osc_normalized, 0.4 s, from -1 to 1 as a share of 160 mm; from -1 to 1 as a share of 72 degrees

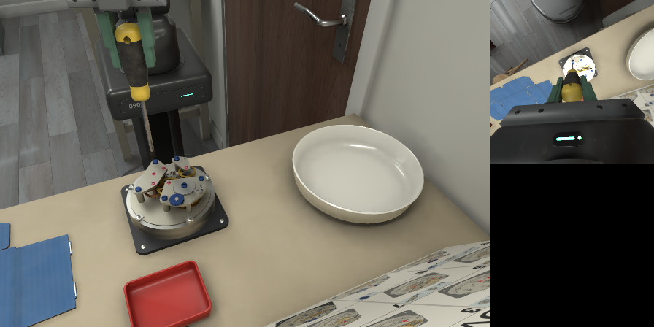R 491 -70 240, 0 0 -100, 30 95 0, 32. Camera 975 -101 485, -68 27 -69, 36 93 1

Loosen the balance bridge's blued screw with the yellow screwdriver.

[0.029, 0.079, 0.037, 0.000, 0.001, -0.542, 0.99]
